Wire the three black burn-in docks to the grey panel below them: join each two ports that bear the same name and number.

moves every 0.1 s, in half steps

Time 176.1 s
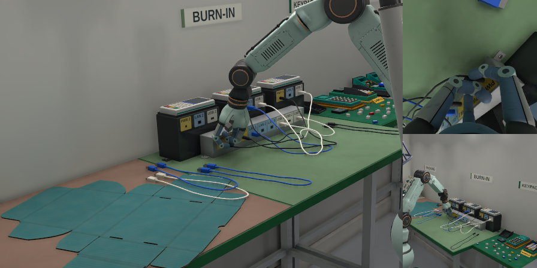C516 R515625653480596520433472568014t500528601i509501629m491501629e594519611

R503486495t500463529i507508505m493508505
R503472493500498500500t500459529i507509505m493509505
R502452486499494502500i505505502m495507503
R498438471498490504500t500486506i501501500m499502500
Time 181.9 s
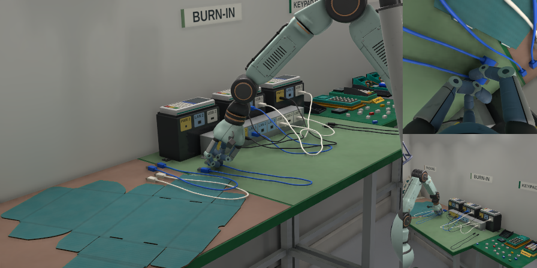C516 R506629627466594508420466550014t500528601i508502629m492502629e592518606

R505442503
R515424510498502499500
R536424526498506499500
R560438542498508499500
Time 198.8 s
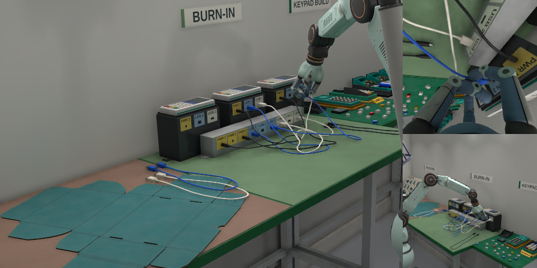C516 R589606734482593532437464569014t500528601i508502628m491502628e618520634

R500500500
hold
hold
hold
hold
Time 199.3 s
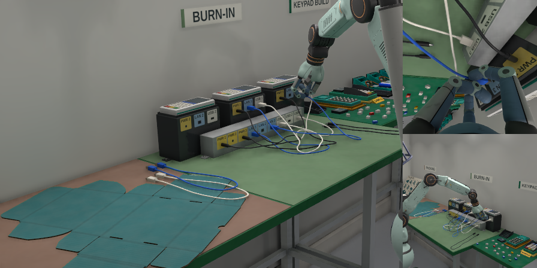C516 R589606734482593532438464569014t500528601i508502628m491502628e618520634

R496502505499498493500
R491504509499498488500
R489504510500496487500
R489504508500496487500
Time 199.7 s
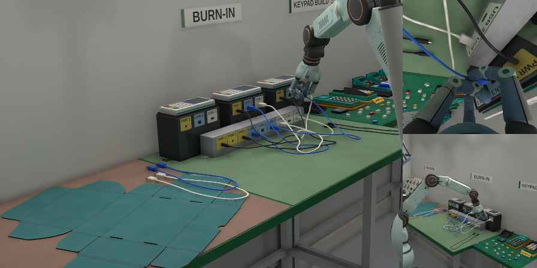C516 R587607735488594531434469568014t500528601i508502628m491502628e616522636

R489502508500498491500
R489500510
R491500509
R492500507
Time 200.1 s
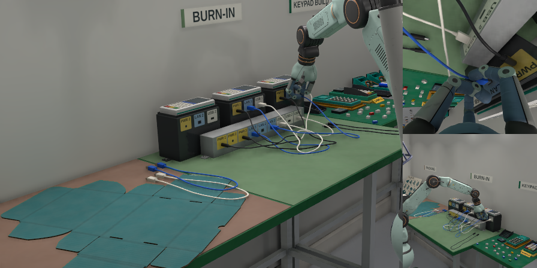C516 R585607737491595531432471568014t500528601i508502628m491502628e615524638

R495500506
R496500505
hold
hold
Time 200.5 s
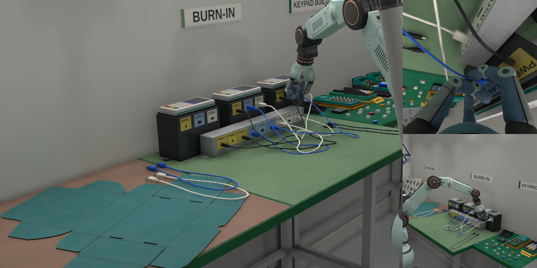C516 R585607738491595531432471568014t500528601i508501627m491502627e614525639

hold
R495500506
R491500509
R488500512496498505500
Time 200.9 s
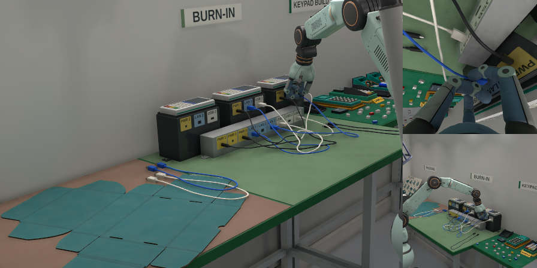C516 R584607739491595531432471568014t500528601i508500627m491501627e614526640

R487500514492498507500
R487502514489496508500t500500501
R484502515489496508500t500501500
R483502516489496508500t500500497i492505497m509504497
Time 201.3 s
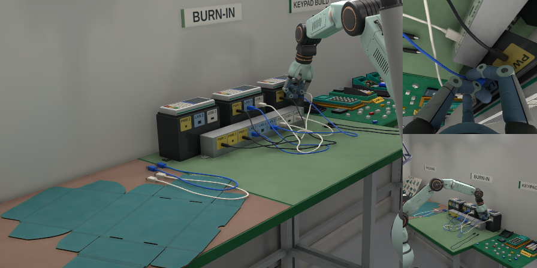C516 R582607741484596523432473568014t500528601i508497625m491498625e614530644

R484502515491496509500t500499498
R486500511495498506500t500499498m505505499
Ri494504498m506504498
hold
